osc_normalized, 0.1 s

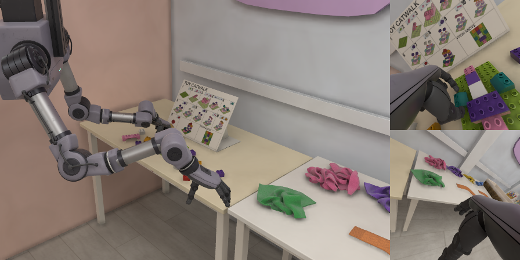R 592 -425 195, 0 0 -100, 100 0 0, 96, tips 15 -12 123, 26 105 124, 5 106 125, -16 106 122, -40 102 103. L 486 419 15, 0 1 -100, -72 -69 -1, 22, tips 16 -21 124, 23 -71 125, 5 -45 64, -12 -42 56, -28 -40 51. Base. Camera 426 -1459 910, 11 91 -41, 99 -12 1

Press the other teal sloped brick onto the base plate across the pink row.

[0.000, 0.000, 0.000, 0.000, 0.000, 0.000, -1.00, 0.000, 0.000, 0.000, 0.000, 0.000, 0.000, 0.000, 0.000, 0.000, 0.000, 0.000, 0.000, 0.000, 0.000, 0.000, 0.002, -0.001, 0.071, 0.000, 0.000, 0.000, 0.33, 0.000, 0.000, 0.000, 0.000, 0.000, 0.000, 0.000, 0.000, 0.000, 0.000, 0.000, 0.000, 0.000, 0.008, 0.003, 0.000, 0.000, 0.000]
